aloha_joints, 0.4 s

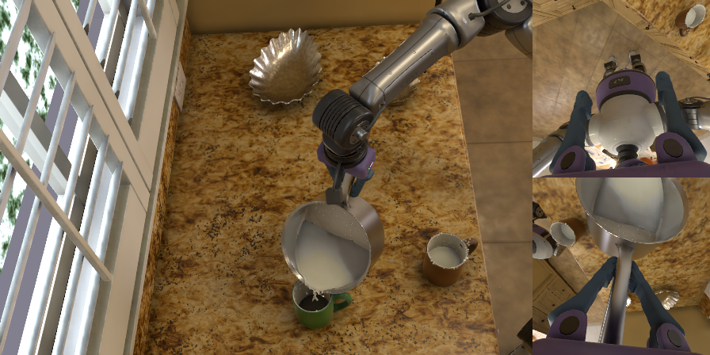R joints -25 129 13 77 -53 89 -18, 459 -547 283, -9 -2 -100, 27 -96 -1, 10. L joints 150 2 -98 78 -30 99 -104, 305 -50 472, 0 0 -100, 0 -100 0, 100. Torso joints 309. Camera 895 -136 1236, -30 -46 -83, -73 67 -11
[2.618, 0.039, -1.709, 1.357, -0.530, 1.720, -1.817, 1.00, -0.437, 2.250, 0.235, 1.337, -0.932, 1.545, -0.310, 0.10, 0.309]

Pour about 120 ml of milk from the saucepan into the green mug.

[2.621, 0.041, -1.707, 1.353, -0.528, 1.726, -1.817, 1.00, -0.523, 2.331, 0.264, 1.235, -0.886, 1.605, -0.341, 0.00, 0.306]
